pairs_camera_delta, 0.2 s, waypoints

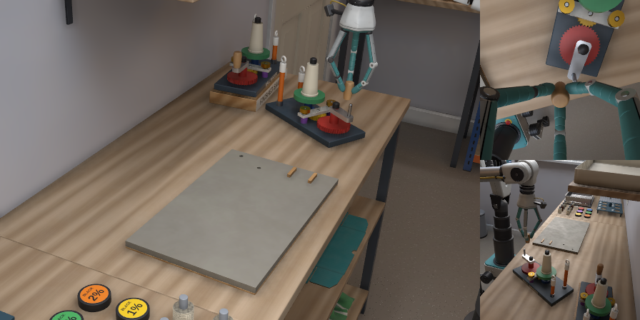R 262 -176 1595, -6 88 46, 95 -10 31, 16, tips 0 -14 199, 12 7 199, -13 8 199. Base. Camera 746, 6 -88 -47

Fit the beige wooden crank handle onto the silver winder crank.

position x=+16 y=-14 z=+18 rotation rx=+0.4 ry=+2.2 rz=+1.2 grip=-15 thumb thumb_x=+0 thumb_y=+10 thumb_z=-3 index index_x=-16 index_y=-7 index_z=-6 middle middle_x=+16 middle_y=-10 middle_z=-6 | base forward=+0 left=+0 turn_left=+0.0
